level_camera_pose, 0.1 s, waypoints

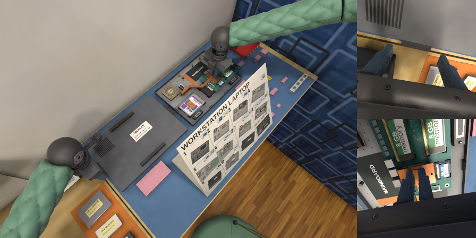R 147 743 575, 0 100 0, 71 0 -70, 9. L -319 726 145, 0 100 0, 71 0 -70, 80. Base. Camera 793, -2 90 43, 100 2 0
R537686394500600500571500430009 L420681286500600500571500430080 B500500500

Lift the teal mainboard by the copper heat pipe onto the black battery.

R537686394499600501571502430000 L420681286500600501571500430080
